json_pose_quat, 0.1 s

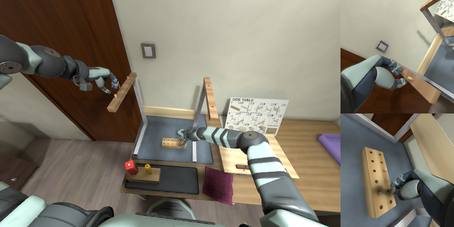R 559 -27 76, 1 -1 -100, 78 62 0, 0, tips 13 34 104, 20 47 106, 5 44 104, -8 35 50. L 494 286 545, 18 -3 -98, -93 32 -18, 18, tips 13 -24 105, 20 -55 105, 5 -55 105, -8 -34 55. Base. Head 6 48. Camera 134 9 822, 67 6 -74, 10 -100 0
{"right": {"position": [0.559, -0.027, 0.076], "rotation": [0.004, 0.435, 0.900, -0.002], "gripper": 0.000, "thumb": [0.013, 0.034, 0.104], "index": [0.020, 0.047, 0.106], "middle": [0.005, 0.044, 0.104], "ring": [-0.008, 0.035, 0.050]}, "left": {"position": [0.494, 0.286, 0.545], "rotation": [0.066, -0.579, 0.810, -0.063], "gripper": 0.018, "thumb": [0.013, -0.024, 0.105], "index": [0.020, -0.055, 0.105], "middle": [0.005, -0.055, 0.105], "ring": [-0.008, -0.034, 0.055]}, "base": [0.000, 0.000, 0.000], "head": [0.097, 0.835]}

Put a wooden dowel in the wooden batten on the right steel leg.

{"right": {"position": [0.559, -0.026, 0.091], "rotation": [0.003, 0.435, 0.900, -0.002], "thumb": [0.013, 0.033, 0.104], "index": [0.019, 0.044, 0.105], "middle": [0.005, 0.045, 0.105], "ring": [-0.008, 0.035, 0.052]}, "left": {"thumb": [0.012, -0.023, 0.105]}}
